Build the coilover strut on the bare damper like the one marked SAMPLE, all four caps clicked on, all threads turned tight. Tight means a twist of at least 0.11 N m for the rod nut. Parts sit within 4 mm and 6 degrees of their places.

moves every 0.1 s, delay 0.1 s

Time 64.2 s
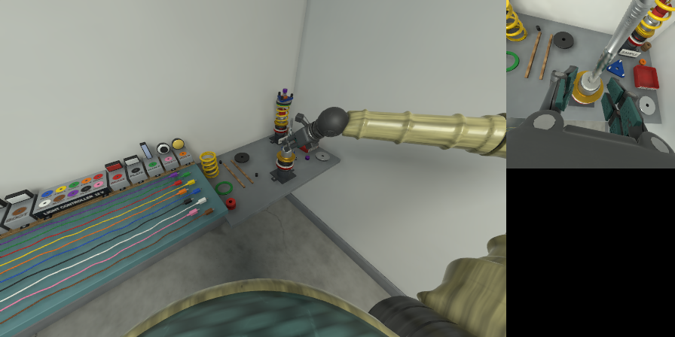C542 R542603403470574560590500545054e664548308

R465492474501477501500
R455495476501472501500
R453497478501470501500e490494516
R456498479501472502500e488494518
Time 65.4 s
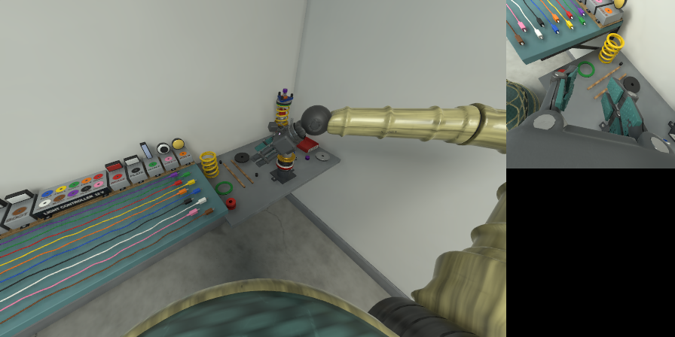C542 R504599377429569515520500598054e654545321

R466531482500470503500
R470536484499470503500e470525539
R472539485499470502500e466528540
R473539486499471502500e463531539
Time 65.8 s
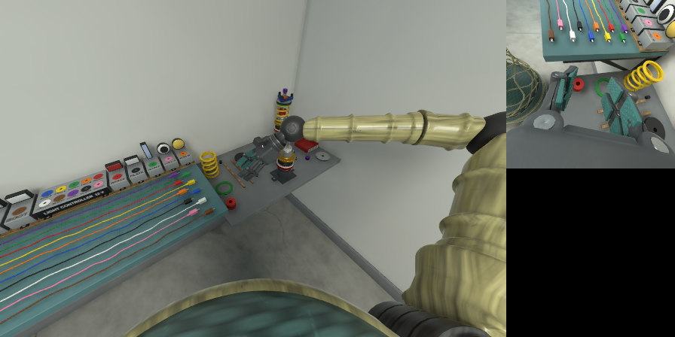C542 R490611369428567482476500597054e642553338

R478537488499476502500
R486533492499485501500
R493527495500492501500
R497520498
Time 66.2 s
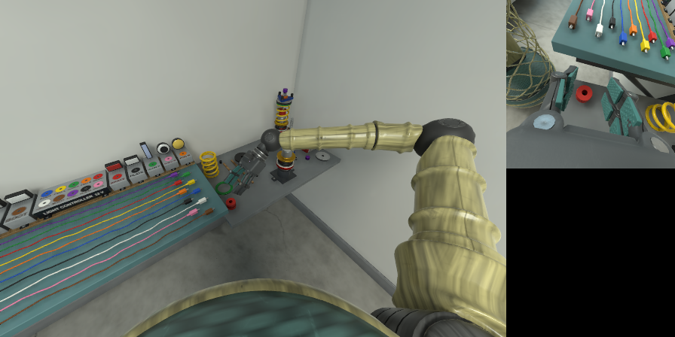C542 R481628364437564457444501583054e628565351

R500513500
R500505500
hold
hold
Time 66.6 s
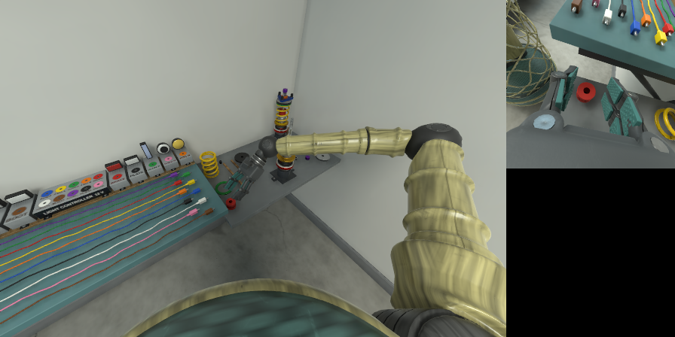C542 R480634364437564455442500581054e626569353

R500500500
hold
hold
R500500500
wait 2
R494510495
R489520491
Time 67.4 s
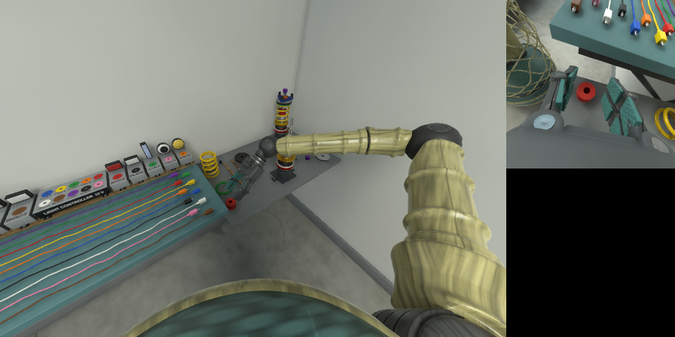C542 R480634364437564456442500581054e627569353

R488525491
R491525494
R495520497
R498513499
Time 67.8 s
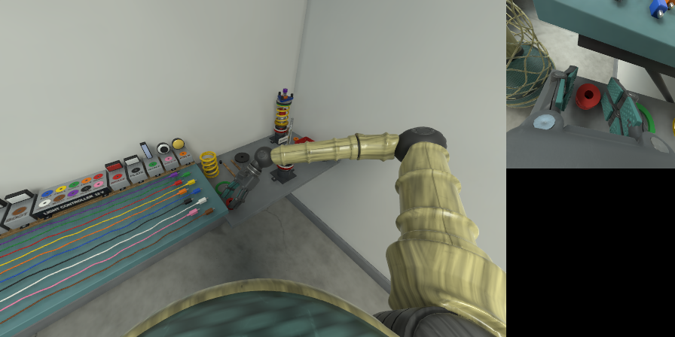C542 R476644361438564455442500581054e622573356

R500506499
hold
R500500500
hold
R500500500500500500475
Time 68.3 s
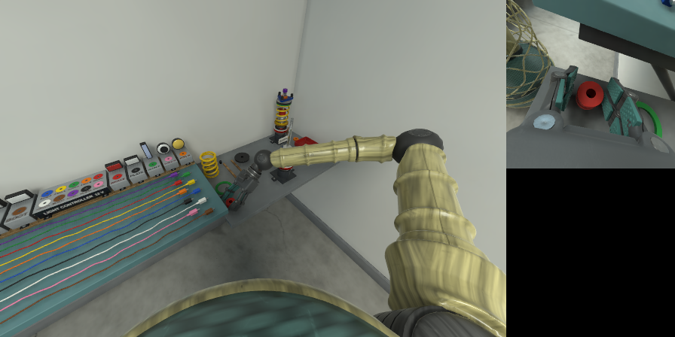C542 R475647360437564456442500581054e622575356

hold
hold
R499500500
R499497500
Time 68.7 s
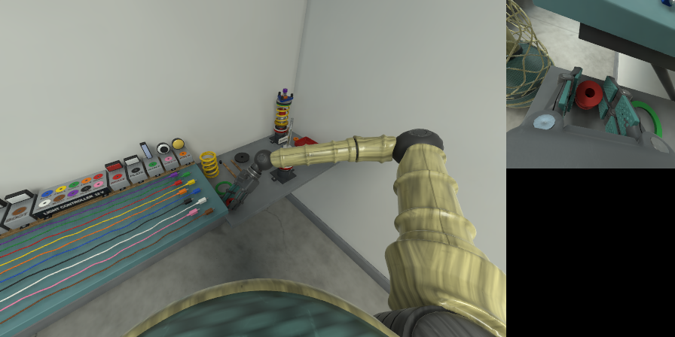C542 R476647360437564455442500581040e622575356

R500486500
R501472500
R502457501500502499500
R504447504500504500500e511469490
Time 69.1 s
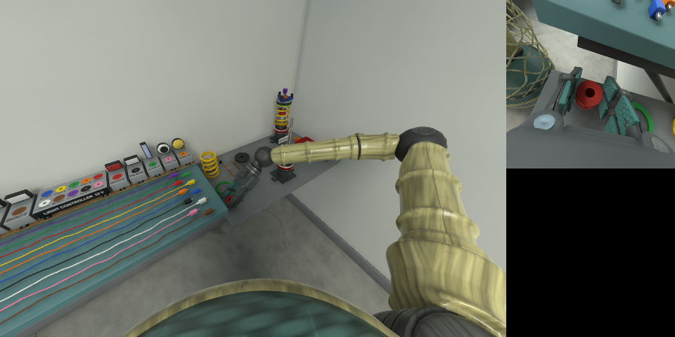C542 R476641360437564456442500582040e623572355

R508443507500506500500e515468486
R512442510499508500500e518475483
R519446515500508500500e523479479
R523452519500507500500
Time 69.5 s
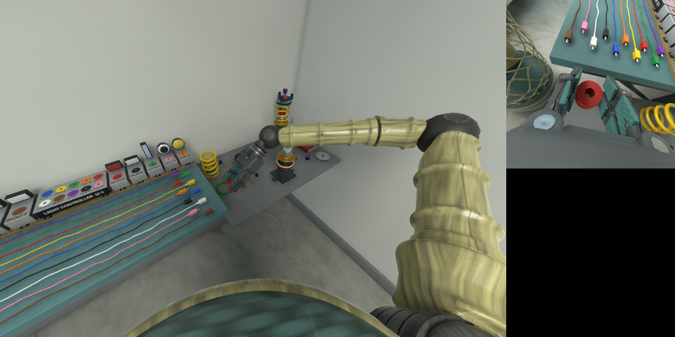C542 R478620363435565461448500586040e630559350

R522462518500506500500
R518473515500505500500
R514482511499503500500
R513484511500503500500
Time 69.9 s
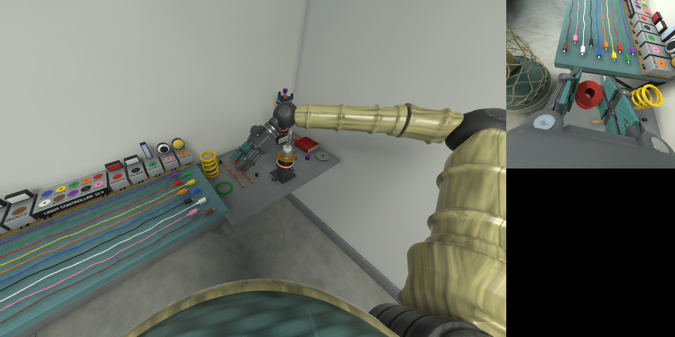C542 R489600371430565468459500591040e638553341

R520478516500504500500
R529470523500506500500
R535466528500507500500
R538467531500508500500
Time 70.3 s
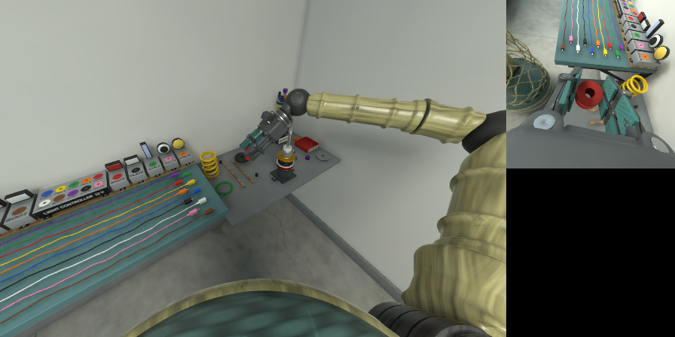C542 R498590379428564473465500594040e644552335

R540468532500508500500
R541469532500508500500
R541470533500508500500
R541472533500508499500
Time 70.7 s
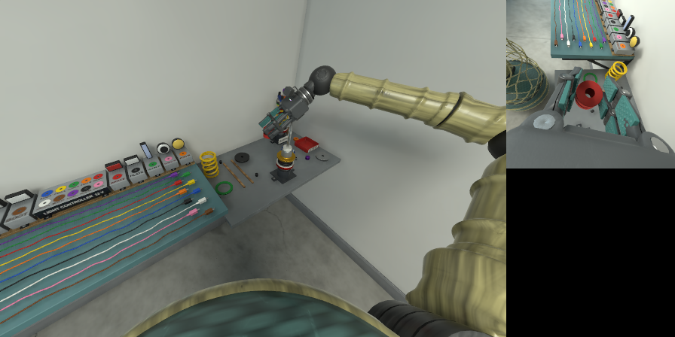C542 R516575393425564482476500597040e651551327

R539473531500507499500
R535476528500507500500
R526486521501505500500
R516496513501503499500
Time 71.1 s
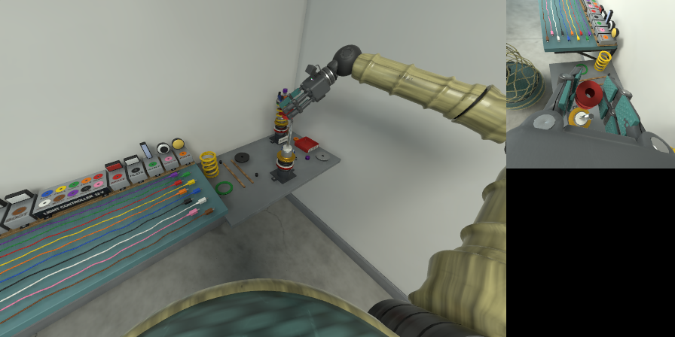C542 R532565405424564489486501599040e654549323

R506506506
R500512502
R499509500
hold
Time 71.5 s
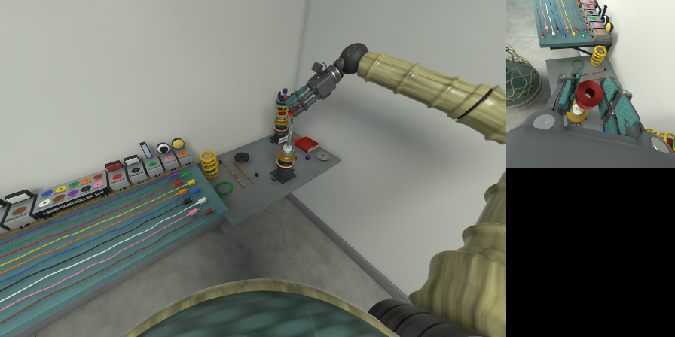C542 R538565410424564492490500599040e655550322

R499500499
hold
hold
hold
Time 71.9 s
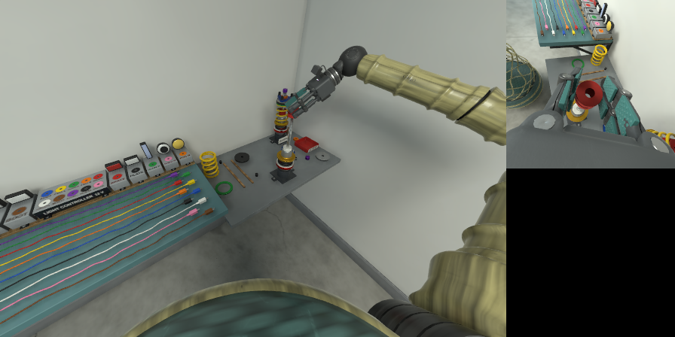C542 R538566410424564492490500599040e655550322

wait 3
R499500499
R499502499
R499505499
R500509499
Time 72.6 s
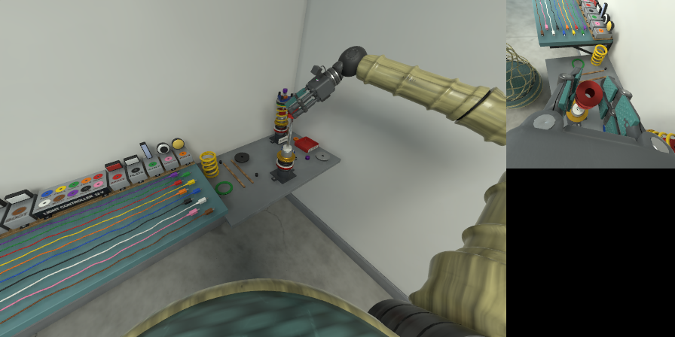C542 R538567410424565492490500599040e655551322

R500516500
R500521500
R499521500
R499517499
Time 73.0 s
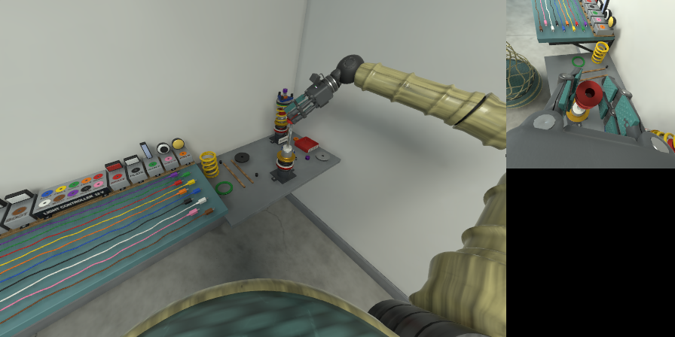C542 R538573410424564492490500599040e656553322

R499516499
R499519499
R499530500
R499541499
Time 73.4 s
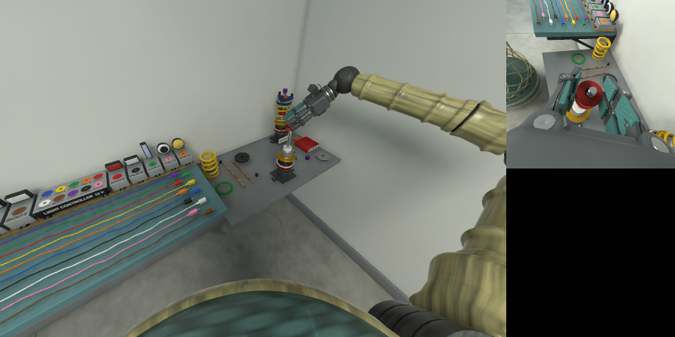C542 R538581410424564493490499599040e657555321

R499542498
R499538498
R499528498
R499516498
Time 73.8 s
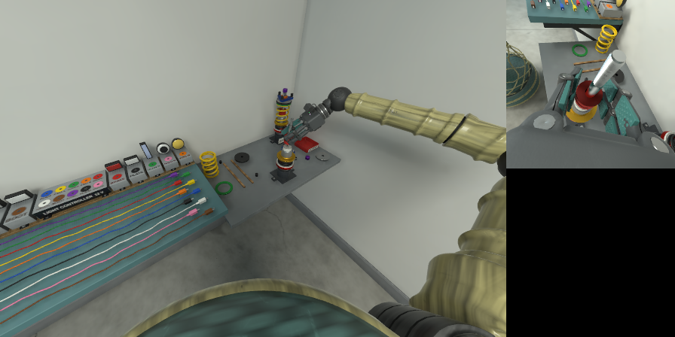C542 R538599410424564493490500600040e657560321

R499507498
hold
hold
R499501498500500500540
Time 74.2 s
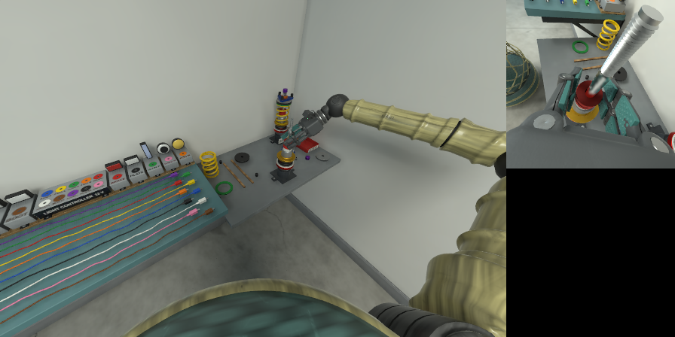C542 R538603410424564493490500600040e658562322

R499501498500500500540
R499500499500500500540
R499499500500500500533
hold
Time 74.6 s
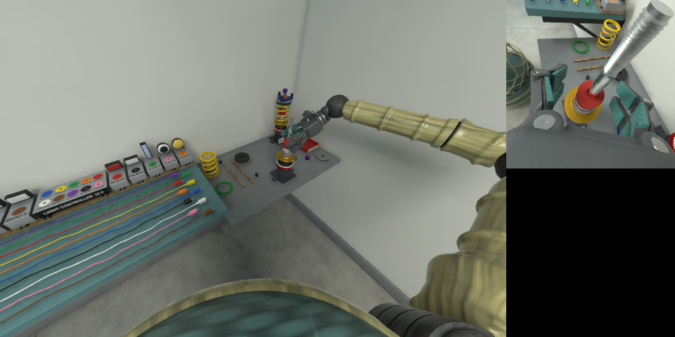C542 R538603410424564493490500600087e658562321

R500499500
hold
hold
R506496501
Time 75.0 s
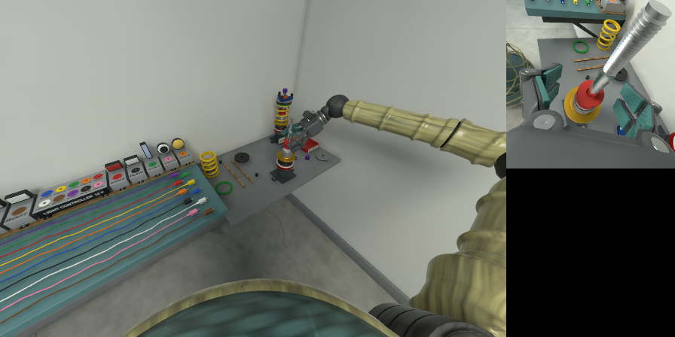C542 R538603410424564493490500600096e658562321

R518492502
R528488504
R533487508500499499500
R526490520500497496500
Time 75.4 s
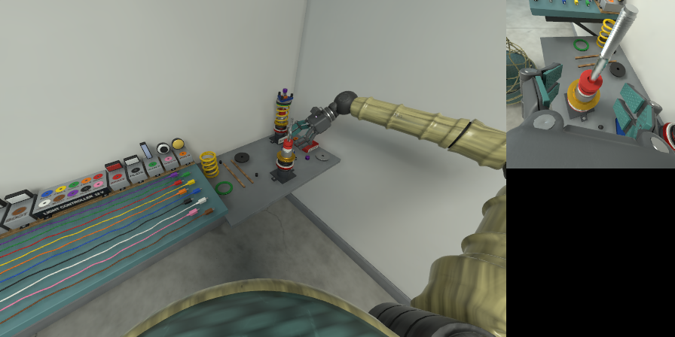C542 R547599411424564493490500599096e660562318

R512494535500495494500
R498499547501494491500
R489501555502492489500
R477502553502491488500
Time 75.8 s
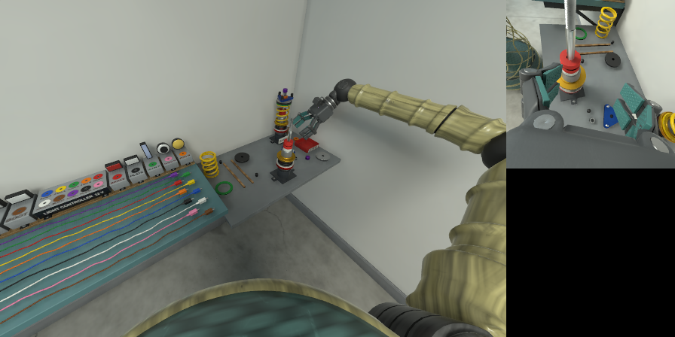C542 R552597428431571487482500598096e652558327

R464504545503491487500
R457504532504491488500
R457502517504493490500
R465502507503495493500
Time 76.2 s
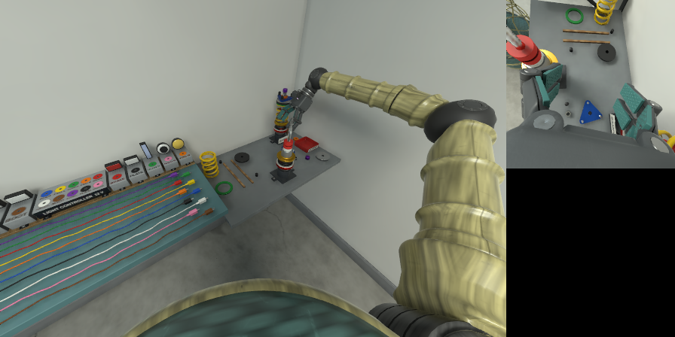C542 R538599445446582481468501595096e628551349

R475502502502497496500
R476502500502497496500
R467502497503496494500
R454503493504494493500
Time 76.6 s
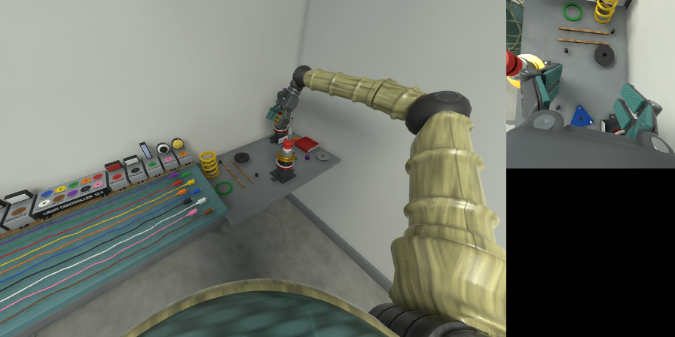C542 R527600447452586481464500593096e617548355

R445504489504493491500
R442504485505492491500
R442504481505492491500
R445504478505492491500
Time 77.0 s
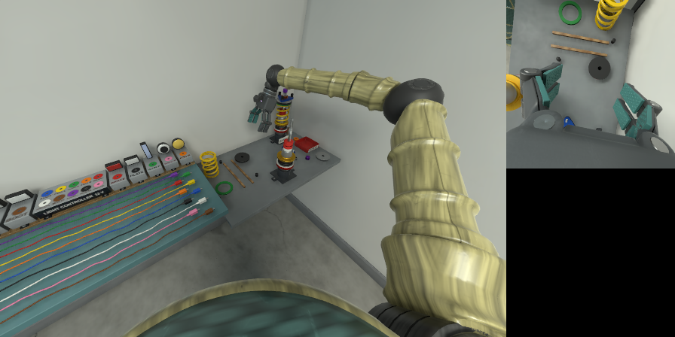C542 R502602441467593482453500588096e602543361

R446503475506492491500
R446503474506492492500
R446503473506492492500
R446504473506492492500
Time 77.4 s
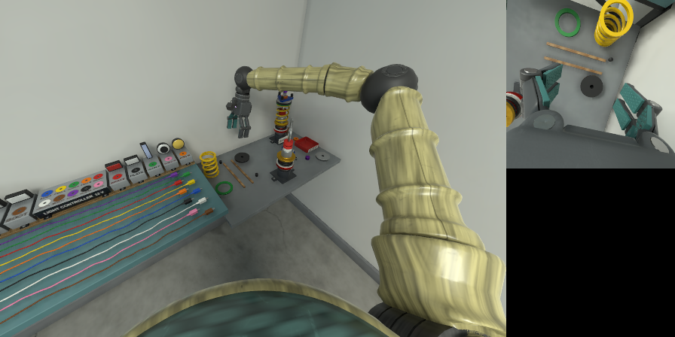C542 R478604430482598487442500581096e585536365

R446504473506492492500
R447504473506492493500
R450504475506492493500e453485498
R460507480506494495500
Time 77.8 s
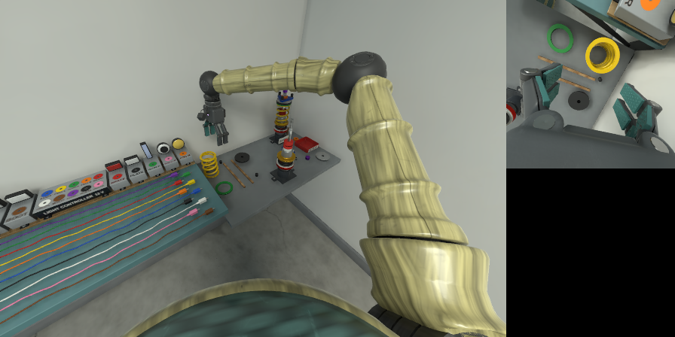C542 R454606419495600495432500574096e565530366

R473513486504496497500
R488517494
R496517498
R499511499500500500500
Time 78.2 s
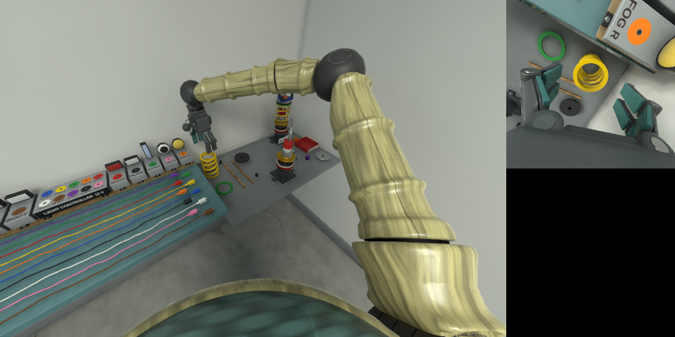C542 R444611414500600500429500570096e552528366

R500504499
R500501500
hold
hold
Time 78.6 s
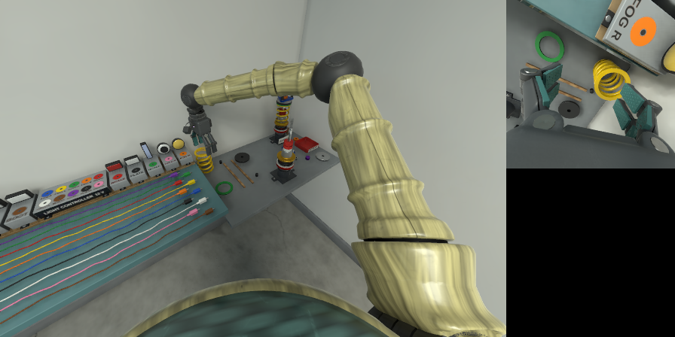C542 R444614413500600500429500570096e551530367

hold
R500490501499502501493
R500482504498505502500
R499483508497509504500
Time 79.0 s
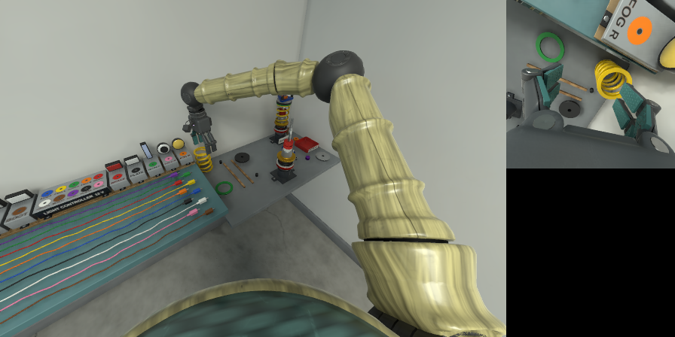C542 R444611414499600499430500572089e551529367

R498490510496512506500
R499496510496512506500
R499499509496511505500
R498499510495513507500
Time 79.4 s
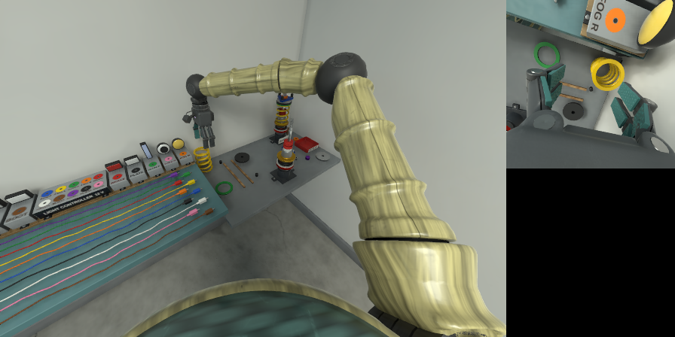C542 R444608418492600494442500581089e554530367

R497499514495516509500
R499499513497514508500
R499499508498510506500
R498498506498509506500
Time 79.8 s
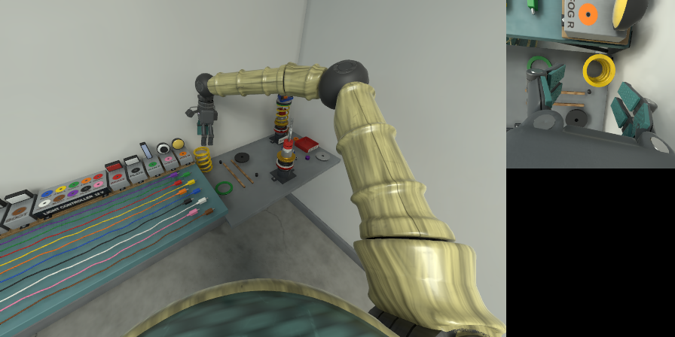C542 R443607423479597491460500592089e557534368

R498500508498509506500
R500508507499507504500
R500515503500504502500
R499517500
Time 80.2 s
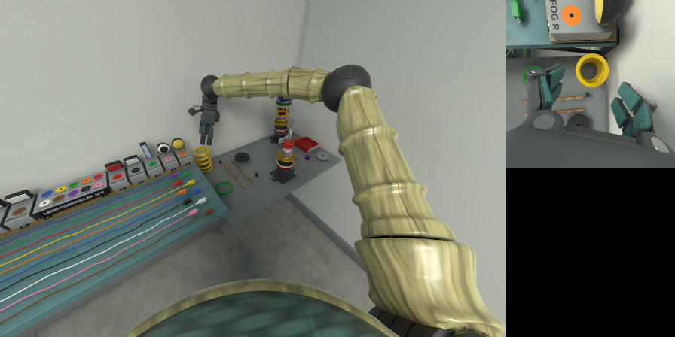C542 R442609426471595492473500596089e560537369

R499515500
R500508500
R500502499
R500499499
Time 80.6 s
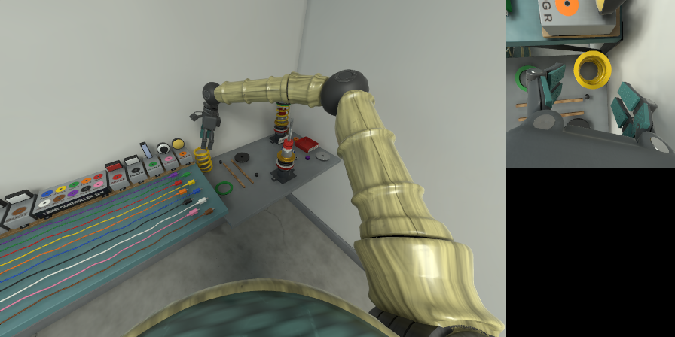C542 R442615426470595492473500596089e561540370

hold
R499501500
R496510499
R493520498e493506502
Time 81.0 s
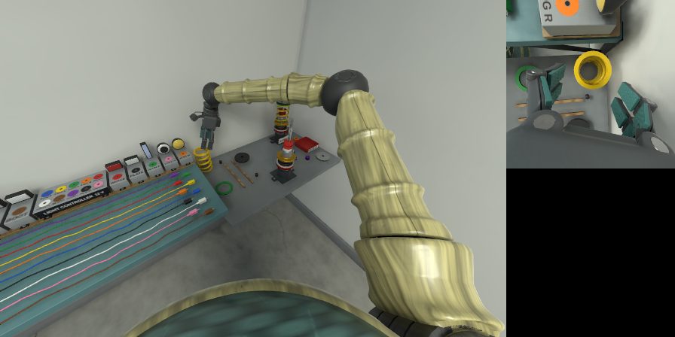C542 R442615426470595492473500596089e561540370

R494527499
R496526499
R498520499
R499511500
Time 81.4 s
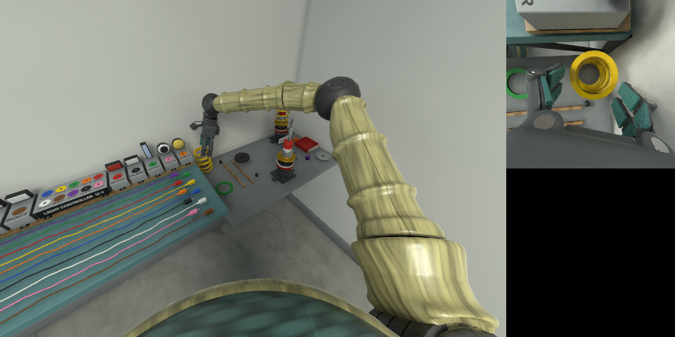C542 R440626426470595492473500596089e558544371

R500505500
hold
hold
hold
R500499499500500500476
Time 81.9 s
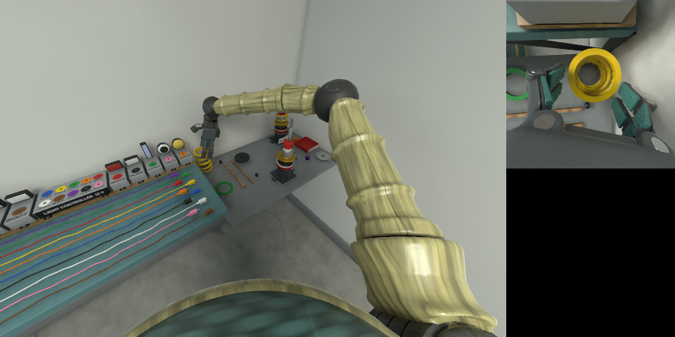C542 R440628426470595492473500596089e558546372

hold
R500500500
hold
hold
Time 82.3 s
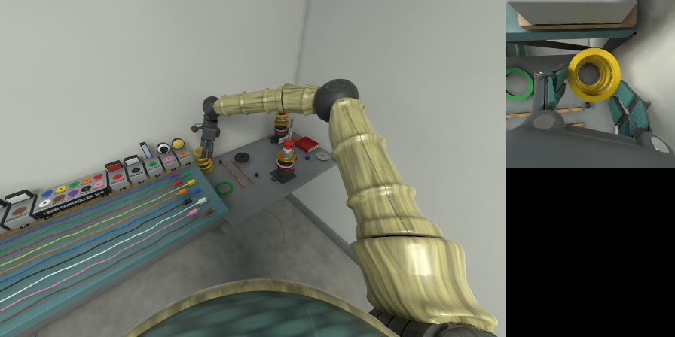C542 R440628426470595492473500596079e558546372

hold
R500493500
R500480500
R505464498500502501500
R515451496500504501500
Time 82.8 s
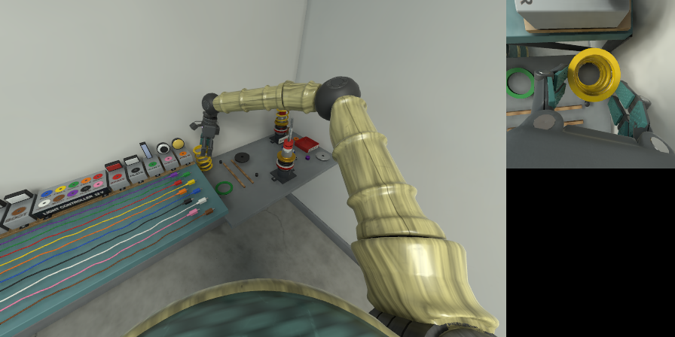C542 R440623425471595492474500596078e558544371

R525446496500506501500
R531446496500508500500e531467485
R534448495500508500500e533468483
R535448493500509500500e534470482
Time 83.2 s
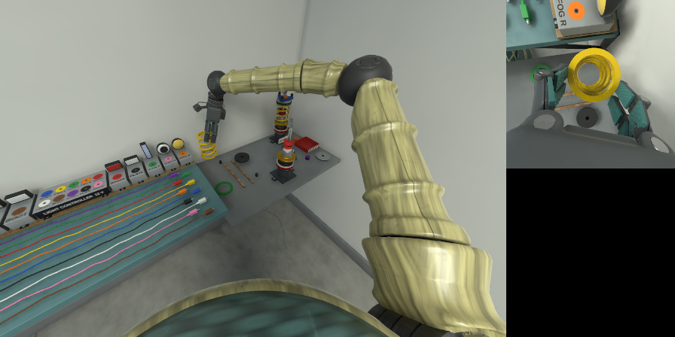C542 R451601424470595495483500599078e569531366

R536449493500509501500e535473481
R537450494500509501500e535475479
R540452493499509500500e535478478
R542454493499509500500e536480477
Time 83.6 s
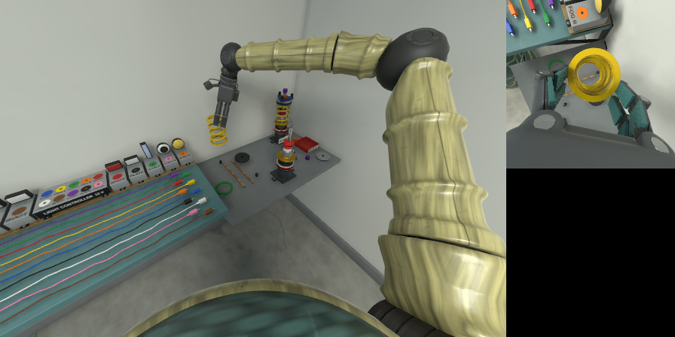C542 R465582421469595499495500600078e584519358

R543457493500509501500e537482476
R543461492500508501500
R538468493500507500500
R528478495500505500500
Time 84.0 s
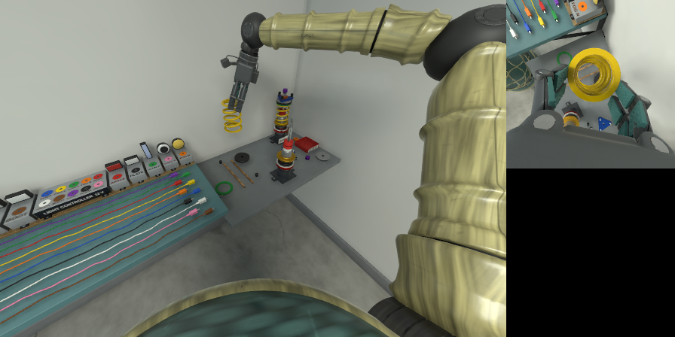C542 R486562418469595503510500600078e600511348

R521484497500504500500
R520485497500504500500
R528481495500505500500
R541475492500507500500
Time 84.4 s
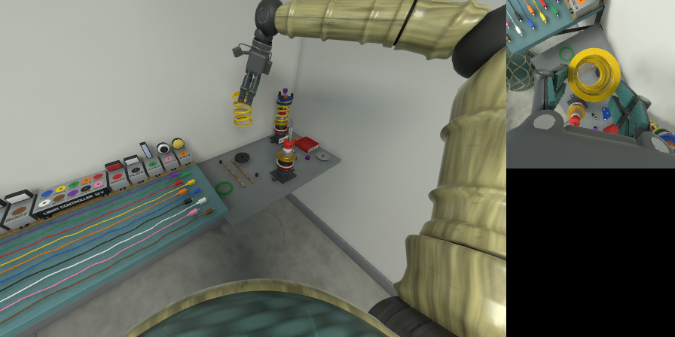C542 R496556416470595505516500599078e608509342

R550473490500508501500
R554474490500508501500
R556479490500509500500
R557484490500509500500
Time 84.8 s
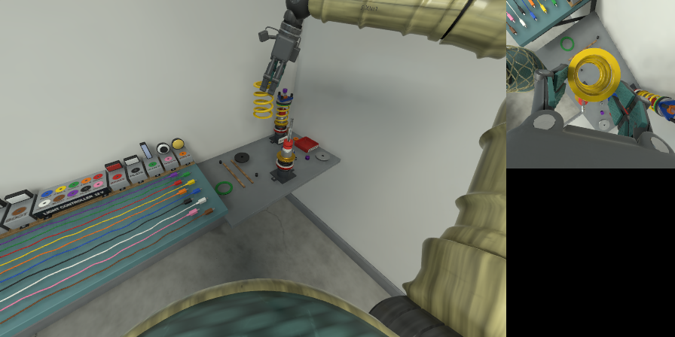C542 R518545412470595509528500596078e623509331

R554489489500508500500
R549494491500507500500
R535503494500505500500
R517515496500503500500
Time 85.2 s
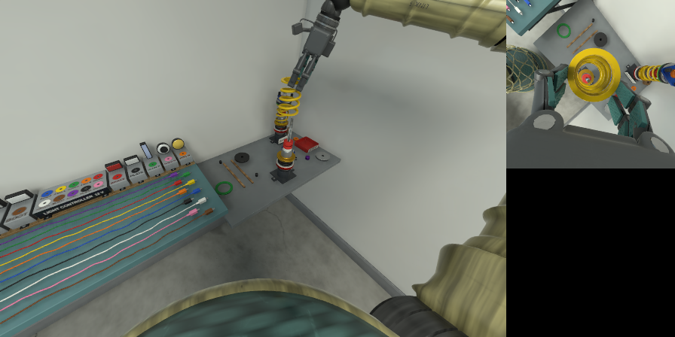C542 R541542408471595512540500592078e638513319

R505530499
R500543500
R500546500
R500542499
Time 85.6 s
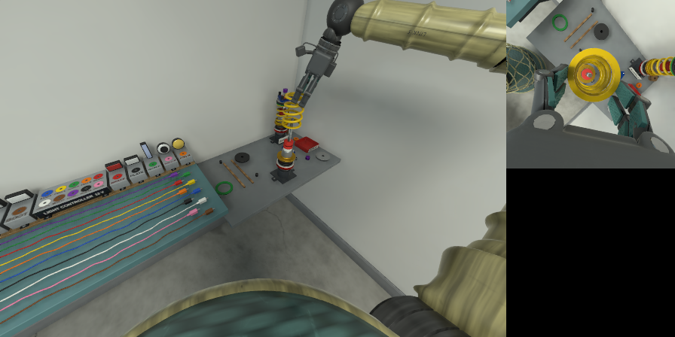C542 R544558408472595513541500591078e644519318

R500533499
R499521498
R500510499
R500502499
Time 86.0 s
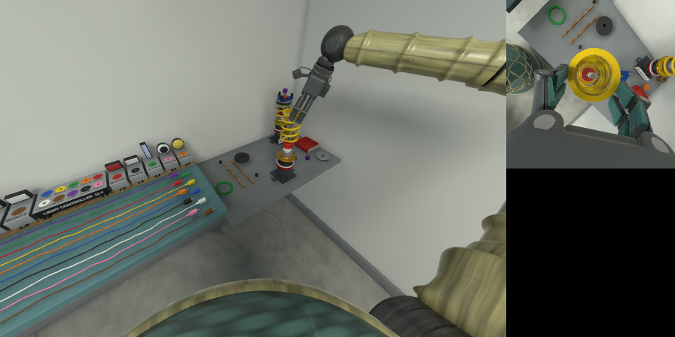C542 R544572408472595513541500591078e647524318

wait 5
R499497499
hold
hold
hold
R500519499
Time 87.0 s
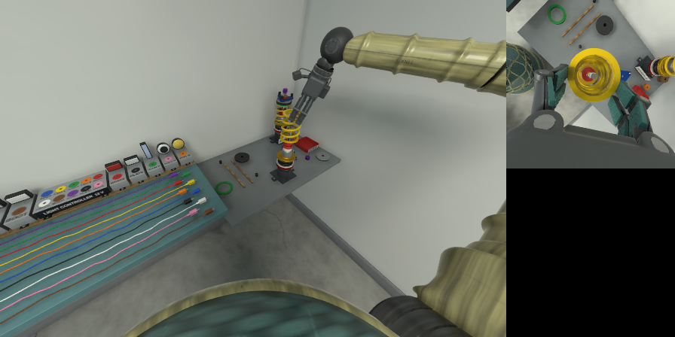C542 R544572408472595512541500591078e647525319

R500539499
R501545500
R500539499
R499529499
